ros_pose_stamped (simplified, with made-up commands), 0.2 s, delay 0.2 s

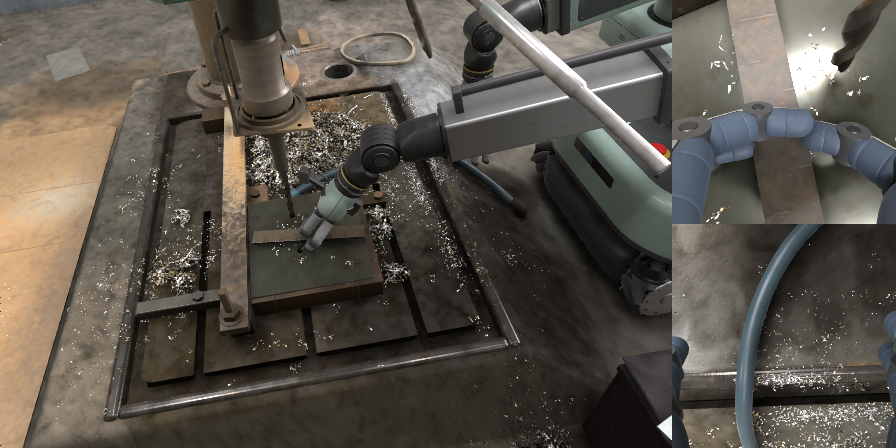R 464 -177 63, 0 0 -100, 0 100 0, 126, tips 0 -75 146, 12 74 147, -12 74 147. L 851 22 55, 57 -14 -81, -39 -91 -12, 9, tips 0 18 130, 12 8 124, -12 -24 131. Camera 834 674 730, -4 -70 -71, -99 15 -9
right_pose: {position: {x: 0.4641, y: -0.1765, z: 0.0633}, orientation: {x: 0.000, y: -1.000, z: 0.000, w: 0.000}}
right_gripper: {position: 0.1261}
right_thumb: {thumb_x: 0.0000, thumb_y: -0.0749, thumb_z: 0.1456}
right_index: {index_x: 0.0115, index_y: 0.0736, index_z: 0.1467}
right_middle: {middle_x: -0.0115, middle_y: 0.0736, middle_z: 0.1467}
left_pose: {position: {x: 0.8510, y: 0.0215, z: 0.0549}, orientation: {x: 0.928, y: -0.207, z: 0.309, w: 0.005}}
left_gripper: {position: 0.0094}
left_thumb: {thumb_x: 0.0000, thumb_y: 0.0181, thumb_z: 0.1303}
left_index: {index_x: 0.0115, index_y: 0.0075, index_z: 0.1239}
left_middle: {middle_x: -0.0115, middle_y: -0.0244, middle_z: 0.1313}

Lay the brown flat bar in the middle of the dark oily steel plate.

right_pose: {position: {x: 0.4640, y: -0.1766, z: 0.0635}, orientation: {x: 0.000, y: -1.000, z: 0.000, w: 0.000}}
left_pose: {position: {x: 0.8516, y: 0.0213, z: 0.0490}, orientation: {x: 0.927, y: -0.212, z: 0.309, w: -0.001}}
left_gripper: {position: 0.0000}
left_thumb: {thumb_x: 0.0000, thumb_y: 0.0001, thumb_z: 0.1168}
left_index: {index_x: 0.0115, index_y: 0.0089, index_z: 0.1227}
left_middle: {middle_x: -0.0115, middle_y: -0.0014, middle_z: 0.1223}
